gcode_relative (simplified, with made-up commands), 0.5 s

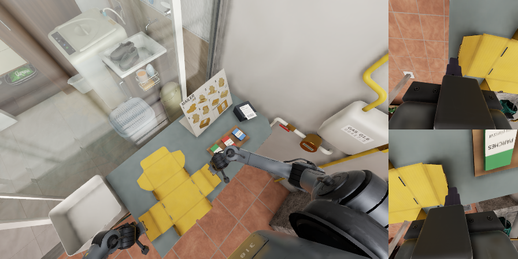R 289 -261 944, 0 -1 -100, 0 -100 1, 0. L 288 249 944, -1 1 -100, 0 -100 -1, 0. Base. Camera 210 -38 1895, 36 -27 -89, -61 -79 0

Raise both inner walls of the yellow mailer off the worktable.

T1 G91 G1 X0.3 Y-16.1 Z-8.2 A15.4 B0.0 C-0.1 S40.0
T2 G91 G1 X-0.3 Y16.5 Z-7.6 A-15.9 B0.1 C0.1 S40.0
